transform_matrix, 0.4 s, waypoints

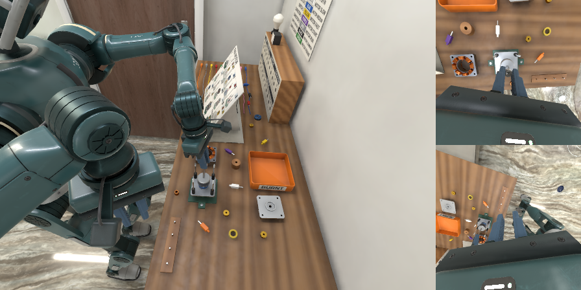R 363 -298 325, 1 0 -100, -87 -50 -1, 19. L 468 -40 164, 22 -7 -97, -27 -96 1, 14. Base. Camera 488 -463 687, 3 69 -72, 100 3 7
right matrix: 0.496 -0.868 0.008 0.363 -0.868 -0.496 0.003 -0.298 0.001 -0.009 -1.000 0.325; gripper: 0.019
left matrix: 0.939 -0.265 0.221 0.468 -0.256 -0.964 -0.068 -0.040 0.231 0.008 -0.973 0.164; gripper: 0.014
base: 0.000 0.000 0.000

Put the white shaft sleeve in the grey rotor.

right matrix: 0.496 -0.869 0.007 0.363 -0.869 -0.496 0.001 -0.298 0.003 -0.007 -1.000 0.325
left matrix: 0.943 -0.250 0.218 0.468 -0.242 -0.968 -0.063 -0.040 0.227 0.006 -0.974 0.118; gripper: 0.007
